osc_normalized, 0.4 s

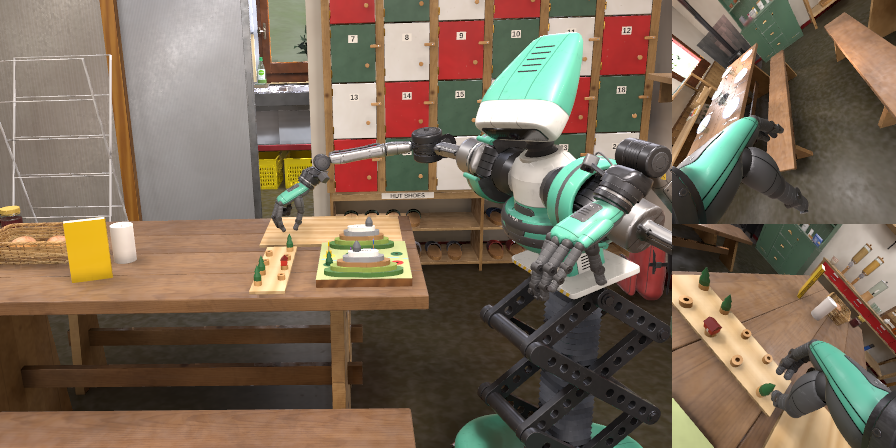R 597 -563 90, 5 0 -100, 100 0 5, 23, tips 15 28 124, 24 66 125, 6 66 125, -10 41 66, -21 39 60. L 374 544 285, -1 0 -100, -100 0 1, 96, tips 15 12 123, 21 -106 124, 4 -106 125, -13 -107 122, -28 -104 102. Base. Camera 987 1407 693, -25 -92 -29, -96 27 -3

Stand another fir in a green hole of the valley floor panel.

[0.002, -0.001, -0.035, 0.000, 0.000, 0.000, 0.50, 0.000, 0.000, 0.000, 0.000, 0.000, 0.000, 0.000, 0.000, 0.000, 0.000, 0.000, 0.000, 0.000, 0.000, 0.000, 0.000, 0.000, 0.000, 0.000, 0.000, 0.000, -1.00, 0.000, 0.000, 0.000, 0.000, 0.000, 0.000, 0.000, 0.000, 0.000, 0.000, 0.000, 0.000, 0.000, 0.000, 0.000, 0.000, 0.000, 0.000]
